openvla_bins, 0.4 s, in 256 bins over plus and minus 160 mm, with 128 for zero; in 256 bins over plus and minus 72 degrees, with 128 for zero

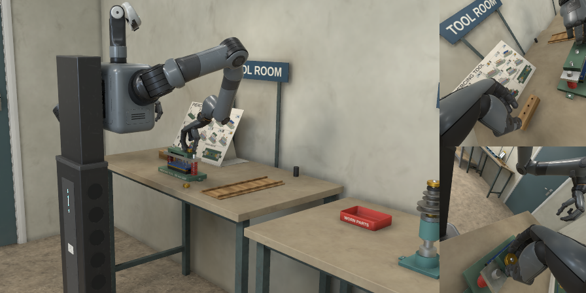R -129 7 2229, -1 98 21, -86 -12 49, 19, tips 14 29 123, 25 65 124, 6 65 124, -14 43 56. L -330 -137 2508, -1 98 20, -98 3 -21, 18, tips 17 -29 124, 25 -64 125, 6 -64 125, -13 -40 67. Base. Camera 1393, 1 -98 -20

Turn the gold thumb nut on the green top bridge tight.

125 129 128 127 174 138 12 129 128 128 128 128 128 128 128 128 128 128 128 128 128 128 128 128 128 47 128 128 128 128 128 128 128 128 128 128 128 128 128 128 128
